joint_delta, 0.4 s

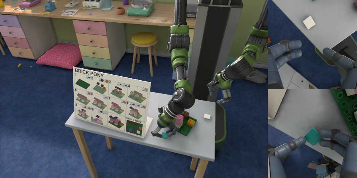R joints -12 22 59 -42 -65 -105, 633 -175 24, 4 -4 -100, -64 77 -6, 27, tips 0 -22 128, 12 22 131, -12 22 130. L joints -19 -7 108 38 -110 68, 379 49 92, 14 -7 -99, -74 -67 -6, 43, tips 0 31 129, 12 -29 131, -12 -29 131. Torso joints 643. Base. Camera 1244 -96 848, -72 -26 -65, -30 95 -5

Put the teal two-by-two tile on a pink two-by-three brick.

R473412753508301457485t500505498i500495498m500496499 Lt500500500i500500500m500500500 B500500500
